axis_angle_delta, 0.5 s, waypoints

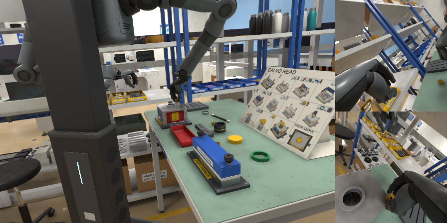R 458 -198 108, -1 0 -100, 60 80 -1, 16, tips 16 30 123, 25 62 123, 6 63 124, -13 40 64. L 437 56 207, 56 -12 -82, -81 14 -57, 12, tips 16 -32 123, 25 -61 124, 6 -61 125, -13 -40 67. Base. Camera -687 -523 377, 91 31 -28, 30 -95 -8

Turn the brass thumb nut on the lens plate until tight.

right position: 0.1 0.2 0.1; rotation: 0.00 -0.01 -1.00 48.9; gripper: 0.1; thumb: 0.3 1.8 -0.6; index: 0.0 -0.6 -0.2; middle: 0.0 -0.8 -0.3; ring: 0.0 0.0 -0.6
left position: 0.0 0.0 0.0; rotation: -0.39 -0.86 0.32 0.1; thumb: 0.0 0.0 0.0; index: 0.0 0.0 0.0; middle: 0.0 0.0 0.0; ring: 0.0 0.0 0.0
base: 0.0 0.0 0.0
